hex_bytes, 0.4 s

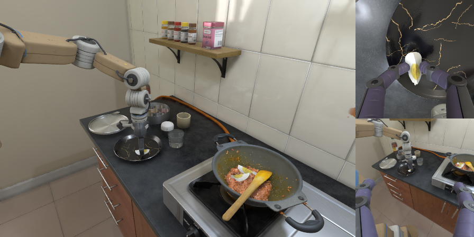R -253 128 165, 29 35 89, 93 13 -35, 126, tips 0 -74 146, 0 74 147. L -142 525 708, 0 100 1, -15 -1 99, 13, tips 0 15 146, 0 -15 147. Camera 557, 0 47 88, 100 -1 0

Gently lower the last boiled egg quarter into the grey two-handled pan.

800800800800800800000800800800800800800809809779800800800FFC800800800800800800
